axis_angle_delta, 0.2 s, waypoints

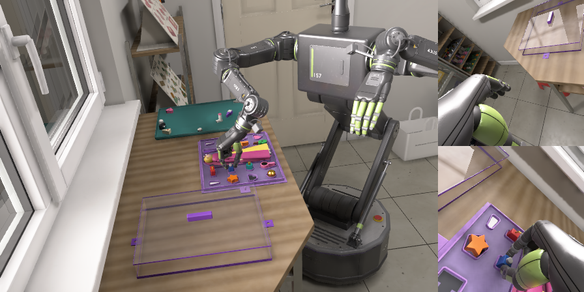R 582 -109 35, 0 0 -100, 75 -66 0, 5, tips 15 33 124, 16 61 125, 7 45 63, -10 42 56, -22 42 51. L 454 289 241, 0 0 -100, -100 0 0, 96, tips 15 12 123, 21 -106 124, 4 -106 125, -13 -107 122, -28 -104 102. Base. Camera 1428 668 762, -62 -61 -49, -65 75 -11

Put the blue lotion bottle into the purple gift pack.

right position: 0.0 0.0 0.0; rotation: 0.32 -0.95 -0.03 0.1; gripper: 0.6; thumb: 0.0 -0.2 0.0; index: 0.0 0.2 0.0; middle: 0.0 0.0 0.1; ring: 0.0 0.0 0.0; little: 0.0 0.0 0.0
left position: 0.0 0.0 0.0; rotation: 0.94 -0.31 0.15 0.1
base: 0.0 0.0 0.0
